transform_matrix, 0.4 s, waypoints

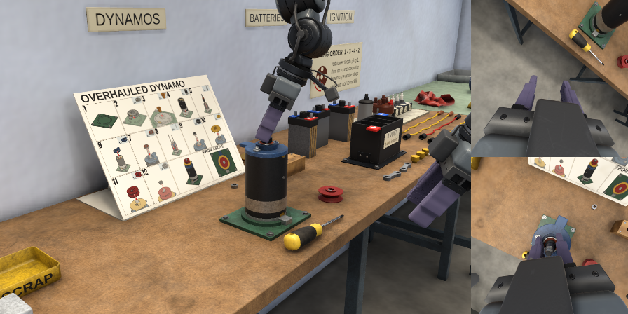R 514 -132 196, 41 -4 -91, -11 -99 0, 27. L 294 148 153, 45 -24 -86, -27 -95 13, 50. Base. Camera 562 771 427, 1 -95 -30, -100 -1 -1
right matrix: 0.906 -0.105 0.410 0.514 -0.096 -0.994 -0.043 -0.132 0.412 -0.001 -0.911 0.196; gripper: 0.027
left matrix: 0.851 -0.268 0.452 0.294 -0.171 -0.955 -0.244 0.148 0.497 0.130 -0.858 0.153; gripper: 0.050
base: 0.000 0.000 0.000

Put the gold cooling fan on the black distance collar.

right matrix: 0.902 -0.105 0.418 0.514 -0.096 -0.994 -0.043 -0.132 0.420 -0.002 -0.908 0.208; gripper: 0.037
left matrix: 0.851 -0.270 0.451 0.293 -0.173 -0.954 -0.245 0.147 0.496 0.130 -0.858 0.153
